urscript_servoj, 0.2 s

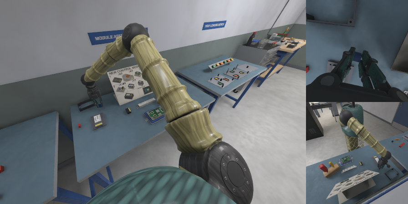R joints 118 16 30 79 -45 -52 47, 889 -166 912, 2 0 -100, -27 -96 0, 21. Torso joints 659. Base. Head -43 42. Camera 111 -57 1514, 54 -51 -67, -68 -73 0
servoj([2.0544, 0.2867, 0.5207, 1.3773, -0.7834, -0.9092, 0.8277])
rq_move(207)
set_torso([0.659])
set_base([0.000, 0.000, 0.0000])
set_head([-0.7513, 0.7343])

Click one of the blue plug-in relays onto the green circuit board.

servoj([2.1133, 0.3535, 0.4936, 1.5096, -0.8285, -0.8760, 0.8503])
rq_move(225)
set_torso([0.660])
set_base([0.000, 0.000, 0.0005])
set_head([-0.7485, 0.7336])
